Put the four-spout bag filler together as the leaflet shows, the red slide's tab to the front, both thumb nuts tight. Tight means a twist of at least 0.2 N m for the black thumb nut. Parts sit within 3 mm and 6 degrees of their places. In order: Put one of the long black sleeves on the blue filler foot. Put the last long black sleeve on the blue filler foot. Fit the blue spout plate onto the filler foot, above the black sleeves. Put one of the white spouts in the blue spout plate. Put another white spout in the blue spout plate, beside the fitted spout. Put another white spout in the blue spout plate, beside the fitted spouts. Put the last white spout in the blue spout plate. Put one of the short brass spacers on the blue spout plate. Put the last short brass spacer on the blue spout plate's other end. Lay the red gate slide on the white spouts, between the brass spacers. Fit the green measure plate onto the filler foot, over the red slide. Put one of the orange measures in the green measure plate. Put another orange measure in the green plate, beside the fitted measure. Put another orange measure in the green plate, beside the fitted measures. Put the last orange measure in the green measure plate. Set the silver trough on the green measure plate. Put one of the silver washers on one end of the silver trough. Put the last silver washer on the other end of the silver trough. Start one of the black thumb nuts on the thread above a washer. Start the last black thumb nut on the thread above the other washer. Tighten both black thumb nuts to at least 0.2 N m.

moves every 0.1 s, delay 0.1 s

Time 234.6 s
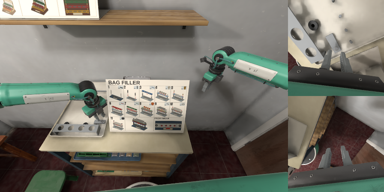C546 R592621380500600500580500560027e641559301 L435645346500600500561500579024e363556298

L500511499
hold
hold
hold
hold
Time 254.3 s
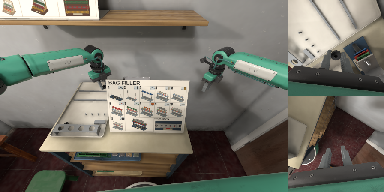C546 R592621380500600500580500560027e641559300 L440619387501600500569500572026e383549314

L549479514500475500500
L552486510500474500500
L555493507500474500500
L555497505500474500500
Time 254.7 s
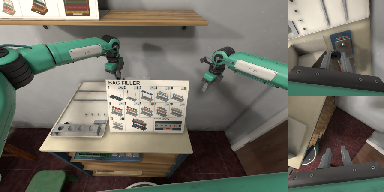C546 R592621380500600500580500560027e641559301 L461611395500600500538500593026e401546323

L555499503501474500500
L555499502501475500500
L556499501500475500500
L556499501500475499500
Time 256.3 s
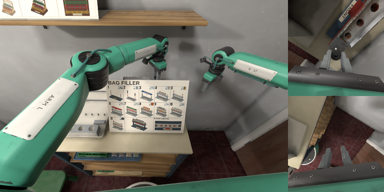C546 R591621380500600500580500560027e641559301 L518612399500600500451500587026e457551327

L497499497
hold
hold
hold
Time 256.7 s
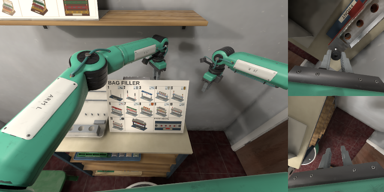C546 R591621380500600500580500560027e641559301 L517612399500600500451500587026e456551328

L499503497
L499508496
L498509497
L498508498
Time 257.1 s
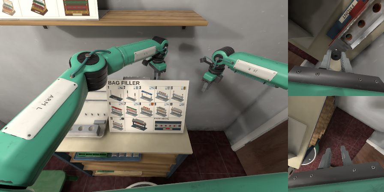C546 R591621380500600500580500560027e641559301 L517615399500600500451500587026e456552328

L499507498
L499508498
hold
L498501497
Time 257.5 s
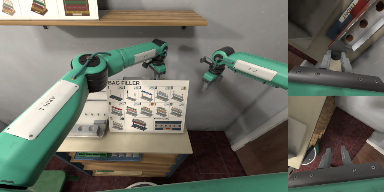C546 R591621380500600500580500560027e641559300 L517618399501600500451500587026e456554328

L498499497
hold
L498499497500504500500
L498499497500523500500
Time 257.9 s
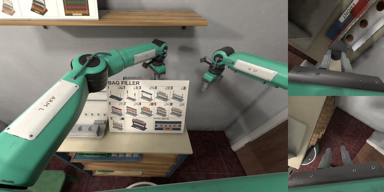C546 R591621380500600500580500560027e640559300 L517618399501600501452500588026e456554328

L498499497500544501500
L498499497500554501500
L498499497500557500500
L498499497500557500500
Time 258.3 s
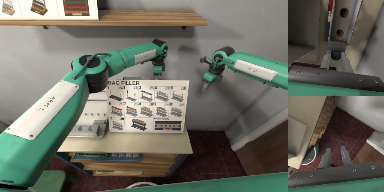C546 R591621380500600500580500560027e640559300 L517618399500600500511500599026e456555328

L498499497500557500500
L498499497500557500500
L498499497500557500500
L498499497500557500500
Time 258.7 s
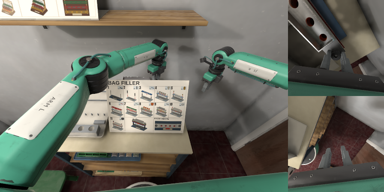C546 R591621380500600500580500560027e640559300 L517618399500600500581500559026e456555328

L498499497500557500500
L498499497500557500500
L498499497500557500500
L498499497500557500500
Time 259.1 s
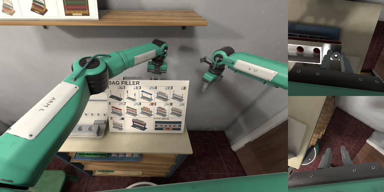C546 R591621380500600500580500560027e640559300 L517618399500600500598500481026e456556328

L498499497500557500500
L498499497500557500500
L498499497500557500500
L498499497500557500500
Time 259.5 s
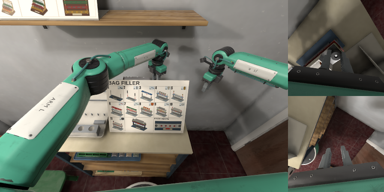C546 R591621380500600500580500560027e640559300 L517618399500600500552500415026e456557328

L499499497500557500500
L499499497500557500500
L499499497500557500500
L498499497500557500500
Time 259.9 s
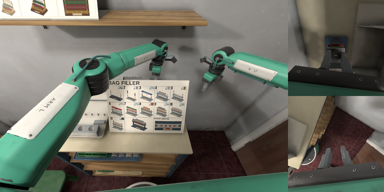C546 R591621380500600500580500560027e641559300 L517618399500600500473500404026e456557328

L498498497500557500500
L498498497500557500500
L498498497500557500500
L499498497500557500500
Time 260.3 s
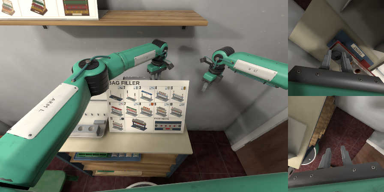C546 R591621380500600500580500560027e640559300 L517618399500600501411500455026e455558328

L498498497500557500500
L498498497500557500500
L498498497500553500500
L498498497500534500500
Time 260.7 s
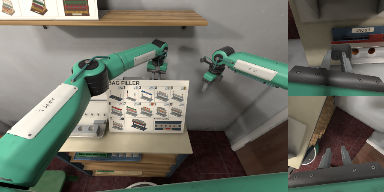C546 R591621380500600500580500560027e640559300 L517618399500600501406500534026e455558328

L498498497500514500500
hold
hold
L498498497500500500510
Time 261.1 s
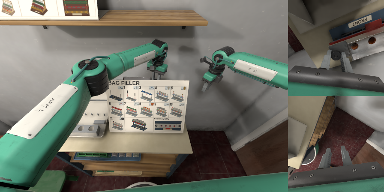C546 R591621380500600500580500560027e640559300 L517618399500600501415500553026e455558328

L498498497500500500508
hold
hold
L499498498
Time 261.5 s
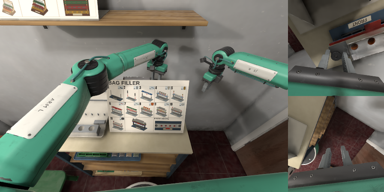C546 R591621380500600500580500560027e641559301 L517618399500600501415499553034e455558328

L498488498500499500500
L494477499500497500500
L482477501500490500500
L470485502500482499503
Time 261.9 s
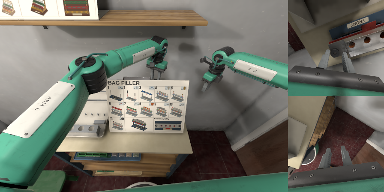C546 R591621380500600500580500560027e640559301 L516612399500600501413499550034e454556328

L457495502499474499500
L449499502499468500500e458497502
L446500500500465500500e455494501
L447499497500465500500e454496498
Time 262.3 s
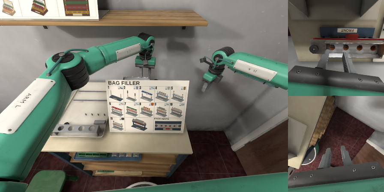C546 R591622380500600500580500560027e641559300 L498611400500600500401500512037e438554330

L448499494500465500500e455499496
L449499492499465500500e456499493
L450499490500465500500e457496491
L451499487500465500500
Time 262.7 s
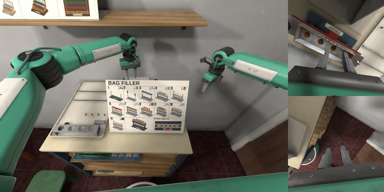C546 R592621380500600500580500560027e641559300 L476611398500600501408500461037e417551328

L453499485500464500500
L453499483499464500500
L454503481499465500500
L455506479500465499500
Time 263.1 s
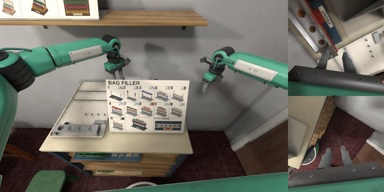C546 R592621380500600500580500560027e641559301 L456610392500600501440500420037e398549322

L456508477500465499500
L456507476499465500500
L457508475499465500500
L458509474500465500500
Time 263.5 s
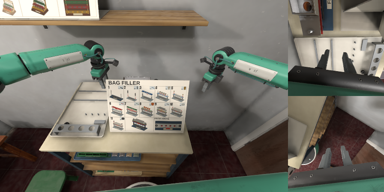C546 R592621380500600500580500560027e641559301 L438614382500600500487500401037e381549312

L458512472500465500500e467503473
L459516471499465500500e470503473
L459519470499465500500
L460521469500465500500
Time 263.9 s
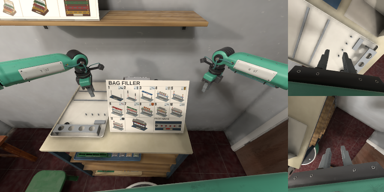C546 R592622380500600500580500560027e641559301 L421621371500600500538500407037e366551300

L460521468500465500500
L460521467500465500500
L461521467500464500500
L461521466499465500500
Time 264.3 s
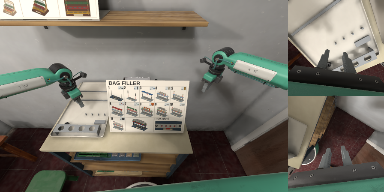C546 R592622380500600500580500560027e641559301 L404630358500600501579500438037e353554285

L461521466499465500500e482505465
L463521467500466500500
L470521473500472500500
L477522479500479500500
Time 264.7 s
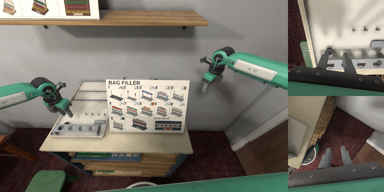C546 R592621380500600500580500560027e641559301 L389639344501600501599499484037e344557269

L487521488500488501500
L494519494500495501500
L499512498
L500504499500500500500
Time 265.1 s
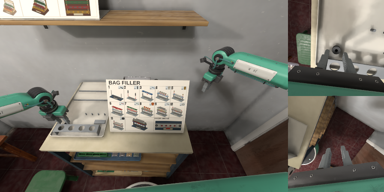C546 R592621380500600500580500560027e641559301 L384648340500600501600500500037e342560263

hold
hold
hold
hold
L502499500
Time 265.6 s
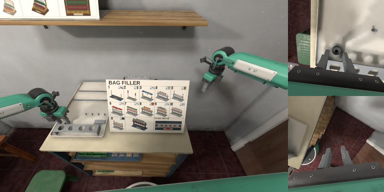C546 R592621380500600500580500560027e641559301 L384648340500600501600500500037e342560263

L502499501
hold
hold
hold
L500506499
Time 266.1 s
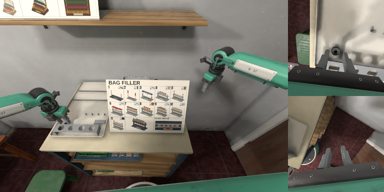C546 R592621380500600500580500560027e641559301 L384648341500600501600500500037e342560264

L500513499
L500514499
L500511499
L500506499
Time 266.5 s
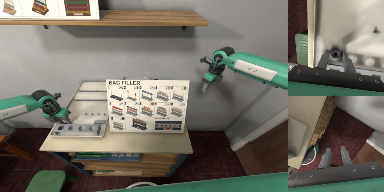C546 R592621380500600500580500560027e641559301 L384653341500600500600500500037e343562265

hold
hold
L500499499500500500463
hold
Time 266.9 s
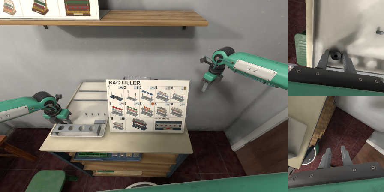C546 R592621380500600500580500560027e641559301 L384654341500600501600500500037e343562265

hold
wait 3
L500495499
L500492499
L500493500
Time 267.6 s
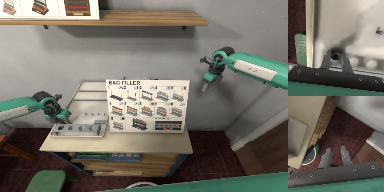C546 R592621380500600500580500560027e641559301 L384654341500600500600500500026e343562265

hold
hold
L501497500
L501488501500499500500
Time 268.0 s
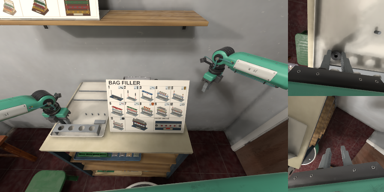C546 R592621380500600500580500560027e641559301 L384652341500600500600500500026e343562265

L503478502500498500500e500490502
L511470508500492500500e504490509
L521467516500485500500e506492518
L530472524500479500500e513494530
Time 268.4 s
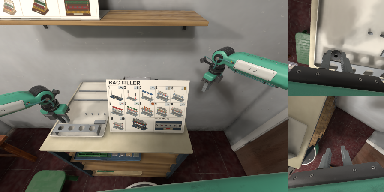C546 R592621380500600500580500560027e641559301 L386645343500600501600500505026e343559266

L536478529500474500500e518493538
L540482532500472500500e522493542
L540482532500472500500
L540483531500472500500
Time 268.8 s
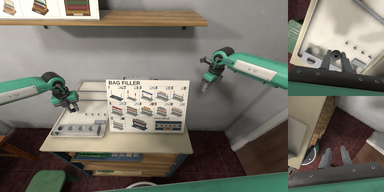C546 R592621380500600500580500560027e641559301 L400635355500600500592500540026e350556279

L539483530500472500500
L539482531501472500500
L539482531501472500500
L539482531500472500500e536493536
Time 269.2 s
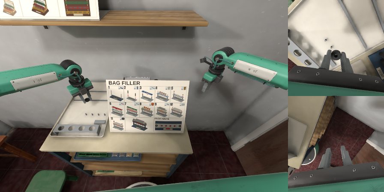C546 R592621380500600500580500560027e641559301 L416628368500600500568500573026e361554295

L539483531500472500500e539492535
L539482531501471500500e540492532
L539482531501471500500e542494530
L539482531501472500500
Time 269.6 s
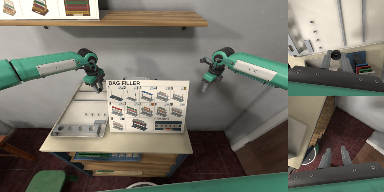C546 R592621380500600500580500560027e641559301 L433620382500600500532500595026e376550309

L538483531500473500500
L535485528500474500500
L530489524501477500500
L521494517501484500500
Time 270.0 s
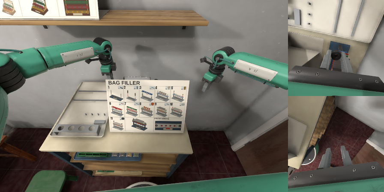C546 R592621380500600500580500560027e641559300 L449613395500600499493501600026e394548320

L512499509501491500500
L504500503501496499500
L500500500
hold
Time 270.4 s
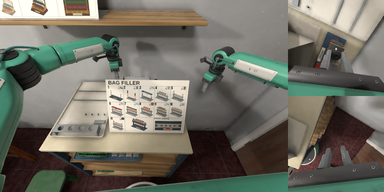C546 R592621380500600500580500560027e641559300 L456612400500600500476500597026e403548324

hold
hold
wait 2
L498499498
hold
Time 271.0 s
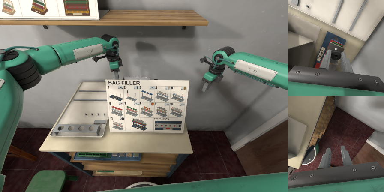C546 R592621380500600500580500560027e641559300 L456612401501600501476500597026e403548324

hold
hold
L499503498
L499508498500500501500
L499509498
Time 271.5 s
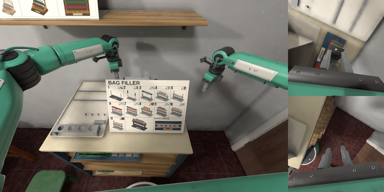C546 R592621380500600500580500560027e641559301 L455613400500600501476500597026e402549323

L499508499
L499507499
L499507498
L499503498
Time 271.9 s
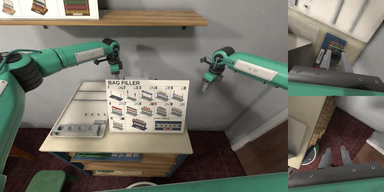C546 R592621380500600500580500560027e641559300 L455617400500600501476499597026e403550324

hold
L499500498
hold
R498498499500500500510 L499500498500504500500
R495493500500498500500 L499500498500523500500
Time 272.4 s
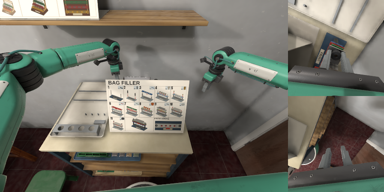C546 R592621380500600500580500560027e641559300 L455618401500600501477499597026e403551324

R490487501500494500500 L499500498500544500500
R478488504500487500500 L499500498500554500500
R466492507500480500500 L499500498500557500500
R456495509500474499500 L499500498499557500500
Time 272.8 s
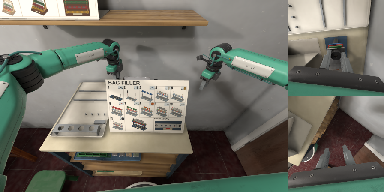C546 R585617381499600500571500571037e639558303 L455618401500600501538499593026e402552324

R451494510500471499500 L499500498500557500500
R449494511500469500500 L499500498500557500500
R448494511500469500500 L499500498500556500500
R448494511501469500500 L499500499500556500500
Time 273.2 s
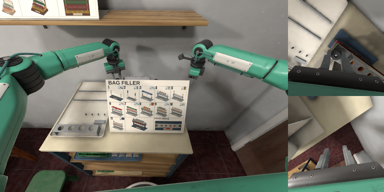C546 R565616386500600500535500594037e628558315 L455618400500600501594500534026e402553324

R448494511501469500500e462497528 L499500499500557500500
R449494512500469500500e459495527 L500500499500557500500
R448494512500469500500 L500500499500557500500
R448494512500469500500 L500500499500557500500
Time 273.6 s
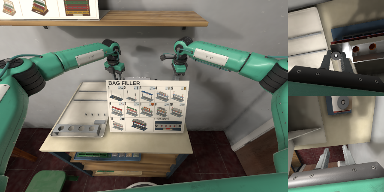C546 R544614392500600500490500599037e613556326 L455618400500600501589500454026e402555324

R450494511500470500500 L500500498500557500500
R455495509501473500500 L500500498500557500500e504502502
R462496507501477500500 L500500498500557500500
R475499505501484500500 L500500498500556500500
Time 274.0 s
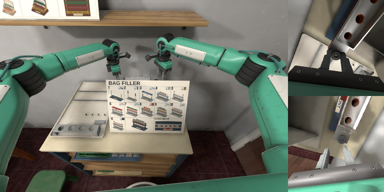C546 R524613396500600500450500587037e596556334 L456619400500600500525500403026e402556323

R486502503500491500500 L500500498500556500500
R495502501 L500500498500557500500
R498500499 L500499498500557500500
L500499498500557500500
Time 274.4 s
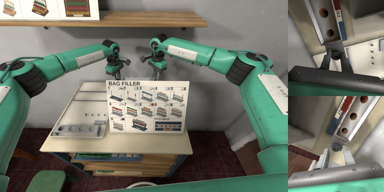C546 R518614398500600499440501580037e588556337 L455619400500600500446500416026e402557323

L500499498500557500500
L500499498500557500500
L500499497500557500500
L500499497500556500500
